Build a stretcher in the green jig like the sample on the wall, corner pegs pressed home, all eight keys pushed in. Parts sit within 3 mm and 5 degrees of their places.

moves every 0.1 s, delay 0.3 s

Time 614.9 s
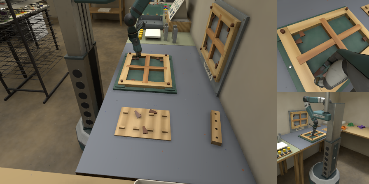C538 R499625521502579561516560422013t515527624i515567626m507544574e531489517

R500499499499507504500
hold
R500500500
R500500500500500500500
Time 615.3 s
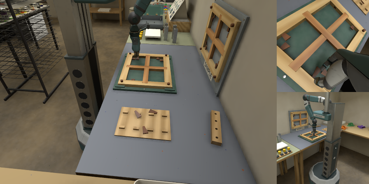C538 R499625520506580560493560421013t515527624i515567626m507544574e531485517

hold
R500501500t500494500i500505500
R500507501t500490500i500510500
R499513501500499500500
R499514501t500494500
R500512501
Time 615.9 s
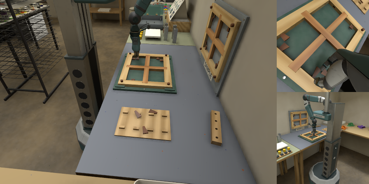C538 R499626520506580560492560421020t515523625i515571626m506544574e531486518

R500507503
R500503506
R500501507
R500500507
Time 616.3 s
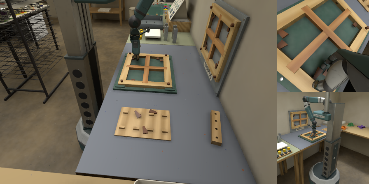C538 R499631521505580560493560420028t515517625i515576626m506544574e531491519

hold
Ri500501500
R500501500
R500501497
